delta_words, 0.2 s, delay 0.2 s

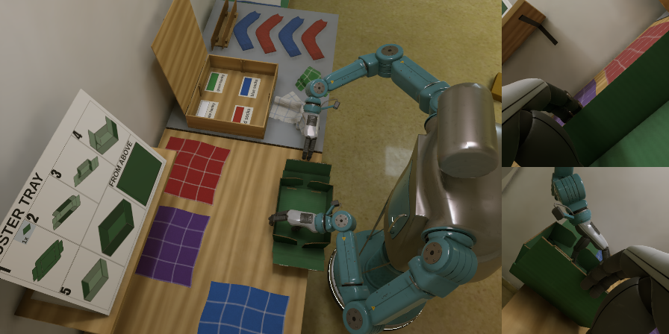R 209 1147 772, -7 95 -30, -21 -31 -93, 69, tips 15 5 125, 21 89 125, 4 89 125. L 112 1219 507, -46 89 8, 88 46 -14, 74, tips 13 -5 124, 21 -98 125, 4 -90 125. Base. Camera 1256, 0 85 52, 100 0 0

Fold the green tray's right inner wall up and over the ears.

R left 1 down 1 tipaway 0 close 1t500500500i500500500m500500500 L right 2 down 10 near 2 tipleft 2 close 42t503471497i499521501m500509499 B500500500
